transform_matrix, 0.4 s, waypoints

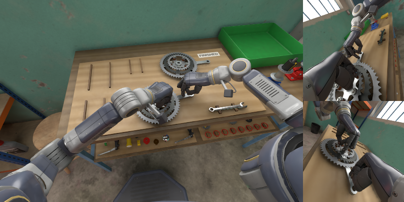R 457 -205 31, 4 34 -94, 37 87 34, 0, tips 21 44 81, 19 38 119, 6 44 74, -10 40 66, -23 39 60. L 414 -128 51, 14 -31 -94, -61 72 -33, 0, tips 21 -45 80, 17 -51 125, 6 -44 74, -10 -40 67, -22 -39 60. Base. Camera 101 -11 537, 55 -8 -83, -15 -99 0
right matrix: -0.927 0.372 0.044 0.457 0.363 0.865 0.345 -0.205 0.090 0.336 -0.938 0.031; gripper: 0.000; thumb: 0.021 0.044 0.081; index: 0.019 0.038 0.119; middle: 0.006 0.044 0.074; ring: -0.010 0.040 0.066; little: -0.023 0.039 0.060
left matrix: -0.776 -0.615 0.141 0.414 -0.624 0.716 -0.312 -0.128 0.091 -0.330 -0.940 0.051; gripper: 0.000; thumb: 0.021 -0.045 0.080; index: 0.017 -0.051 0.125; middle: 0.006 -0.044 0.074; ring: -0.010 -0.040 0.067; little: -0.022 -0.039 0.060
base: 0.000 0.000 0.000

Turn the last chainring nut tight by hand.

right matrix: -0.923 0.383 0.045 0.457 0.376 0.865 0.332 -0.206 0.088 0.324 -0.942 0.021; index: 0.018 0.043 0.122; middle: 0.006 0.044 0.075; little: -0.022 0.039 0.060
left matrix: -0.775 -0.616 0.140 0.400 -0.625 0.716 -0.311 -0.122 0.091 -0.329 -0.940 0.051; thumb: 0.021 -0.045 0.081; index: 0.017 -0.046 0.124; ring: -0.010 -0.040 0.066; little: -0.022 -0.038 0.060
base: 0.000 0.000 0.001
